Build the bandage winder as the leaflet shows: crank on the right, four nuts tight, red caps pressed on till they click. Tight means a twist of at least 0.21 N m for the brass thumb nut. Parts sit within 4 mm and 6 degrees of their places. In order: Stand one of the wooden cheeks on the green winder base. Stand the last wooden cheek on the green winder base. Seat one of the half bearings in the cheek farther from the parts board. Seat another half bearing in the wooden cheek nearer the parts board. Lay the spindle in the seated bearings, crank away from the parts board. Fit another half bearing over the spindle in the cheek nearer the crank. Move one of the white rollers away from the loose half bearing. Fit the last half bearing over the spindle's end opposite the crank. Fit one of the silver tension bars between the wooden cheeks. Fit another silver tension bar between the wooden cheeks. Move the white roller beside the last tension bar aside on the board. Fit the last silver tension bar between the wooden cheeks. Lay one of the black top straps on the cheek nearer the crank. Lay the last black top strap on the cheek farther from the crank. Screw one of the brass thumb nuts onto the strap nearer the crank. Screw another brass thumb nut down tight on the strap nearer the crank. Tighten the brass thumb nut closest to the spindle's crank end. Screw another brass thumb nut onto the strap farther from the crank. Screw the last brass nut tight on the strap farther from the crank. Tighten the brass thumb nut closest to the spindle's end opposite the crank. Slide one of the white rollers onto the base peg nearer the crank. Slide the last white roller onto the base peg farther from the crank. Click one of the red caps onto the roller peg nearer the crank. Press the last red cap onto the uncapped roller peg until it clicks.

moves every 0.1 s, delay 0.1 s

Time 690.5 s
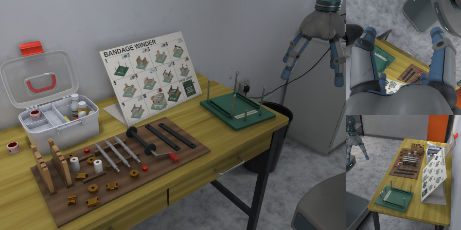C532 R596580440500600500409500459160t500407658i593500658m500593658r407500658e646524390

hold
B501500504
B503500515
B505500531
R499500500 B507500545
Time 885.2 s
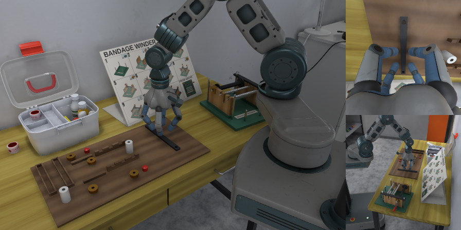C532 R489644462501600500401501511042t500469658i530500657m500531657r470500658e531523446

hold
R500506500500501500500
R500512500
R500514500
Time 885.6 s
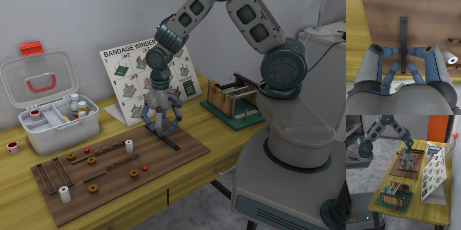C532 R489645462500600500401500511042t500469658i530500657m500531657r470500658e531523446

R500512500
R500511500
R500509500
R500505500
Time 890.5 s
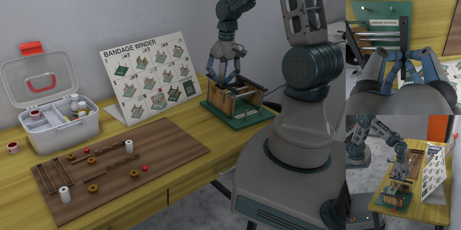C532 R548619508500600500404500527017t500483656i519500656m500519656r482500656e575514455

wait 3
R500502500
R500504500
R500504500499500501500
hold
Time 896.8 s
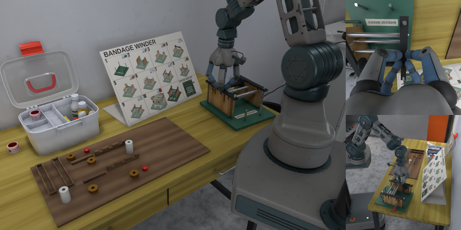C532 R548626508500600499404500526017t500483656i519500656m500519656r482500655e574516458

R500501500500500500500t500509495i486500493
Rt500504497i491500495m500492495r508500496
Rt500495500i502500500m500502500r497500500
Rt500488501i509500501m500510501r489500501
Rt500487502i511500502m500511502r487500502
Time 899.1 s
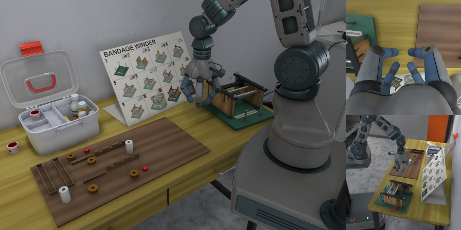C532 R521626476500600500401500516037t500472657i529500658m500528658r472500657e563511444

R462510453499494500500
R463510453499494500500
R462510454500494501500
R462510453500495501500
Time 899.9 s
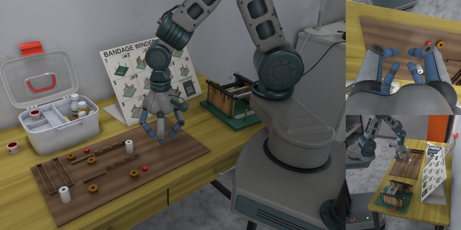C532 R488635436501600500400501500037t500472657i529500658m500528658r472500657e535515432

R465510457500496501500
R470510463
R477510471500498500500
R486512483
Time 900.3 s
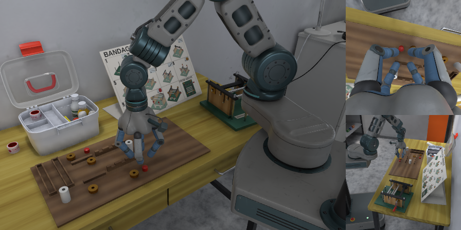C532 R473639417501600500400501495037t500472657i529500658m500528658r472500657e520520423

R494512493
R499508499
R500503500
hold
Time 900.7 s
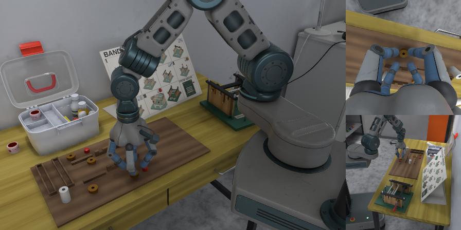C532 R469644413501600500400501494037t500472657i529500658m500528658r472500657e514523420

hold
R500506500
R500512499
R500514499
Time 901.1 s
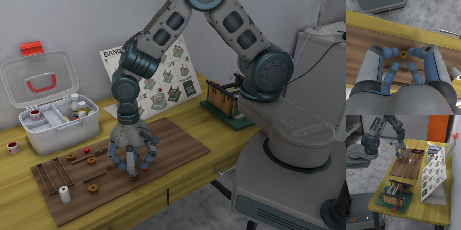C532 R469646413500600500400501494037t500472657i529500658m500528658r472500657e514523420

R500512499500500501500
R501511500
R500509500
R500505500
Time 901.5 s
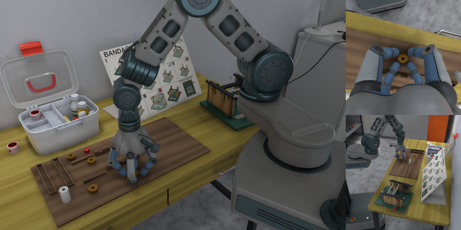C532 R469651412500600500400500494037t500472657i529500658m500528658r472500657e511526419

hold
R500501500
hold
Rt500505500i495500500m500495500r505500500
hold
Rt500505500i495500500m500495500r505500500
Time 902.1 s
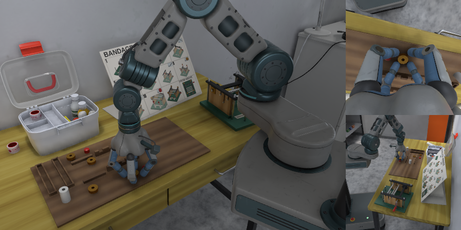C532 R469651412500600500400500494033t500474658i527500658m500526658r474500658e510527419

Rt500504500i495500500m500495500r504500500
Rt500503499i495500498m500495498r505500498
Rt500507497i489500495m500489495r511500495
Rt500510495i486500493m500486493r515500493
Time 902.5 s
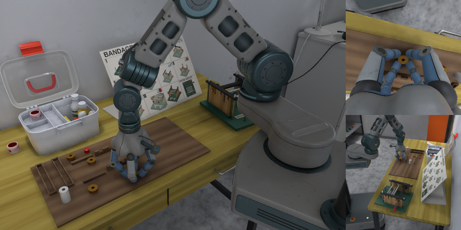C532 R469652412500600500400500494024t500478657i521500657m500521657r479500657e510527419

Rt500509496
Rm500487494
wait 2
R500494500
R500487501
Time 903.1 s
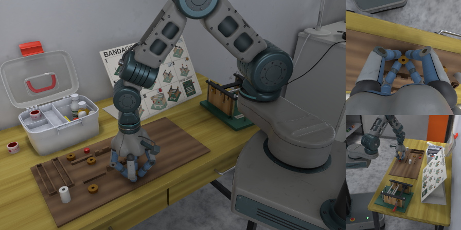C532 R469652412500600500400500494021t500480656i520500656m500520656r480500656e510527419

R503483503500498500500
R507484508500497500500
R513487517500496500500
R520490527500494499500
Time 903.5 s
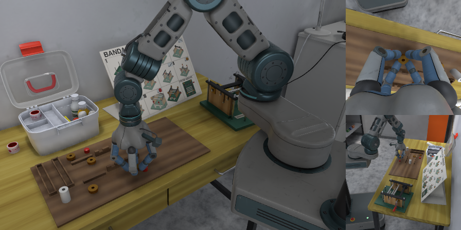C532 R471646414499600500400499492021t500480656i520500656m500520656r480500656e515523420

R527490537500492499500
R532489543500490500500e533491524
R535488546500488500500e537490524
R536488547500487500500e536491523
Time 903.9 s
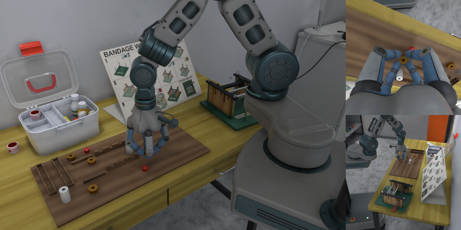C532 R481641428500600500402500480021t500480656i520500656m500520656r480500656e526519429

R535489547500487499500e535491521
R535488547500486499500
R535488547500485500500
R535488547500484500500
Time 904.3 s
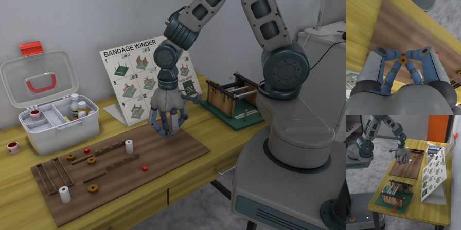C532 R497636449500600500408500461021t500480656i520500656m500520656r480500656e542515438

R535489547501484499500
R535488547501483499500
R535488547500483500500
R535488547500483500500
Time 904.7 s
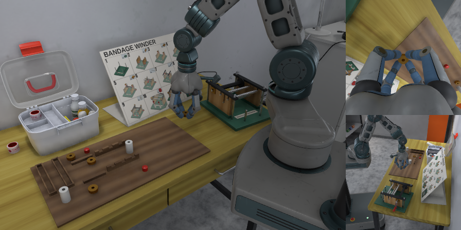C532 R512631469500600500420500440021t500480656i520500656m500520656r480500656e555513444

R535489547501484500500
R534489546501484500500
R535488547500483500500
R535488547500484499500
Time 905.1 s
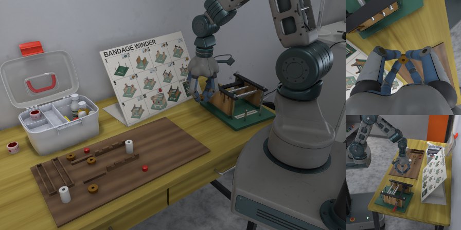C532 R527626489499600500437499422021t500480656i520500656m500520656r480500656e565513450

R535488547501484499500
R535488546501485500500e518509517
R535488547501486500500e518511519
R535489547501486500500
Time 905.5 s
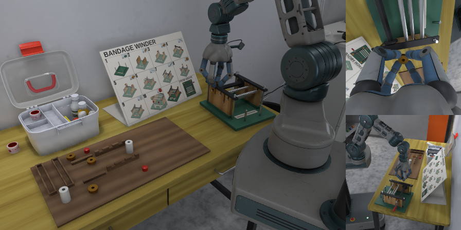C532 R543621509500600499457499410021t500480656i520500656m500520656r480500656e573516457

R534489547500487500500
R535489547500488500500
R534489545501490500500
R531492541501492500500
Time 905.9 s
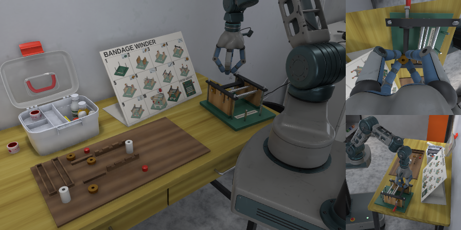C532 R558616529500600499476499403021t500480656i520500656m500520656r480500656e579522467

R524503532501494500500
R517515523501496500500
R509518513
R502515505
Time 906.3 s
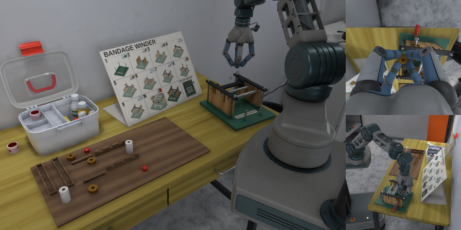C532 R569617543499600499485499401021t500480656i520500656m500520656r480500656e582529476

R499509500
hold
R500500500
hold
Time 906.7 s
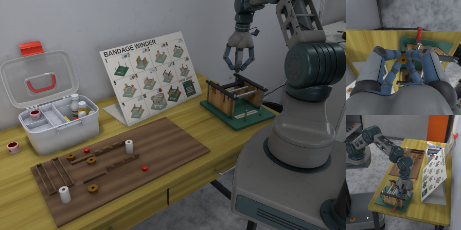C532 R570621545499600500486500401021t500480656i520500656m500520656r480500656e582531478

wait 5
R501501499500500499500
R501502498
hold
hold
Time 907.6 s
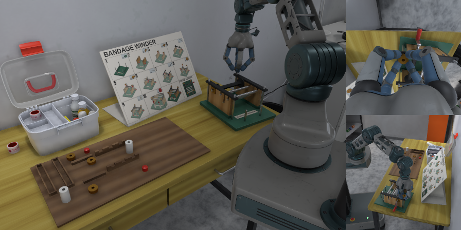C532 R570621544500600500486500401021t500480656i520500656m500520656r480500656e582531478

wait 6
R499502500
R499503500
R499504500
R500503500r514499493
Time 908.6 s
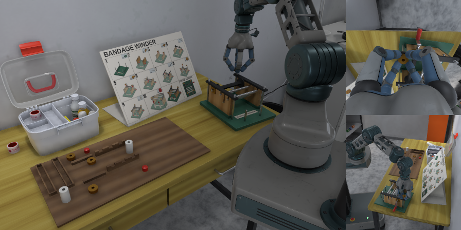C532 R570622544500600500485500401021t500480656i520500656m500520656r480500656e582531478

hold
hold
R500500500
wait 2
R500501500
R500502500
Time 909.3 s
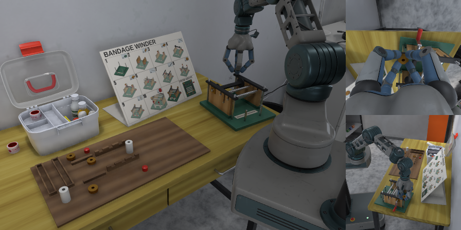C532 R570623544500600500485500401021t500480656i520500656m500520656r480500656e582532478

R500503500
R500503499500503500500
R500502499500523500500
R500501500500546500500
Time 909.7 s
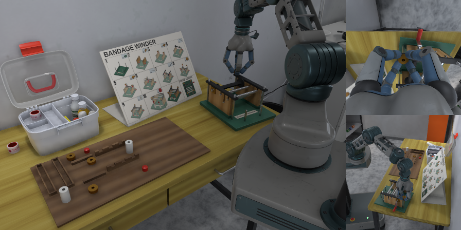C532 R570624544500600500484500401021t500480656i520500656m500520656r480500656e582532478

R500501500500557500500
R500501499500558500500e499499500
R500501499500558500500
R500501499500558500500
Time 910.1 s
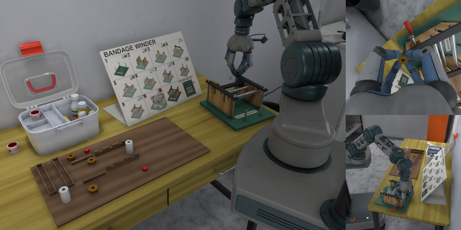C532 R570624544500600500421500439021t500480656i520500656m500520656r480500656e580531479

R500501499499559500500
R500501499499559500500
R500501499500558500500
R500501499500558500500
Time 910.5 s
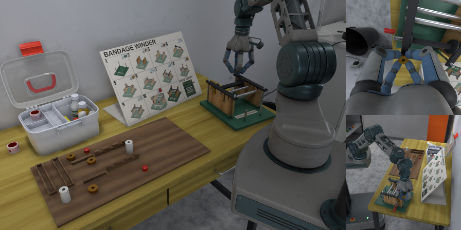C532 R570625544500600500402500522021t500480656i520500656m500520656r480500656e579530479

R500501499499558500500
R500501499499558500500
R500501499500558500500e497500501
R500501499500558500500
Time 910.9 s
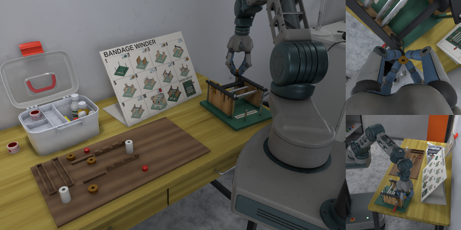C532 R570625544500600500453500588021t500480656i520500656m500520656r480500656e576529479

R500501499500558500500
R499501499499559500500
R499501499500559500500
R499501499500558500500
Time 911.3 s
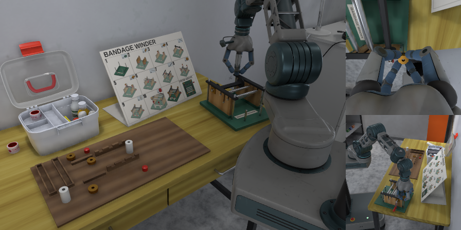C532 R570625544500600500538500593021t500480656i520500656m500520656r480500656e574529479

R499500499500558500500
R499501499500558500500e497500500
R499501499500558500500
R500500499500558500500
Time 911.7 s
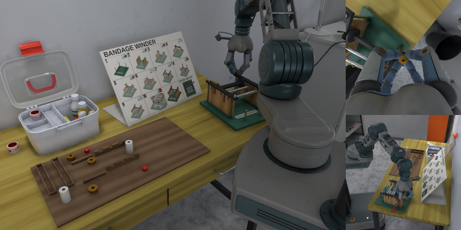C532 R570625544500600500595500531021t500480656i520500656m500520656r480500656e572528479

R499500499500558500500
R499500499500558500500
R499500499500558500500
R499500499500554500500
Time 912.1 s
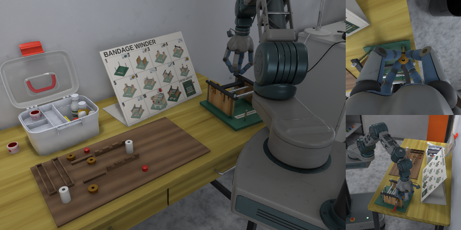C532 R570625544500600500585500448021t500480656i520500656m500520656r480500656e569528479

R499500499500534500500
hold
hold
R499500500500500500500
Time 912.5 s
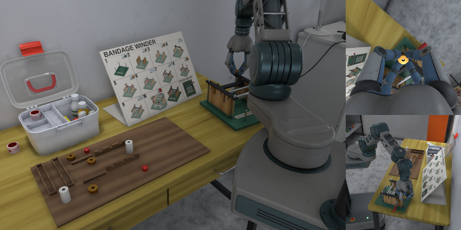C532 R570625544500600500548500412021t500480656i520500656m500520656r480500656e568529479

hold
hold
Rt500506498i491499496m501491496r510499496
R499499499500495500500t500502500i497500499m500497499r504500499
